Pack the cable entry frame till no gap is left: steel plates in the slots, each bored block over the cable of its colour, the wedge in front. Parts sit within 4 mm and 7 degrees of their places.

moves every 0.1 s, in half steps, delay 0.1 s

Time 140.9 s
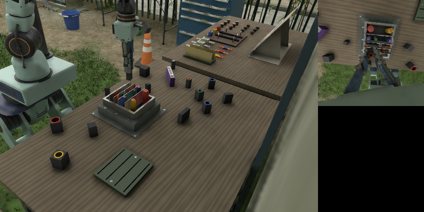C538 R477620456501600500470500405018e397516473

R468510439499536502500
R475514455499532502500
R486516473500522500500
R493518486500512500500
R497514495
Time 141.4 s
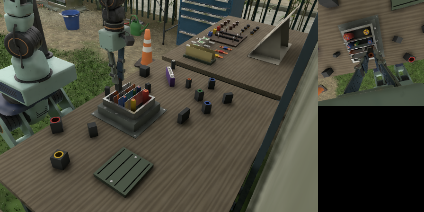C538 R471624444500600500445500417018e396516471

R498508499
R500504500
hold
hold
hold
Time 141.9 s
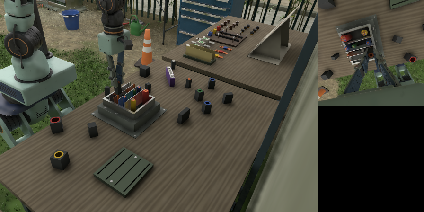C538 R470625443500600500444500417018e396516471

R500500500
R500504497
R498508496
R498510499
R499510502
R499512502
R500512500
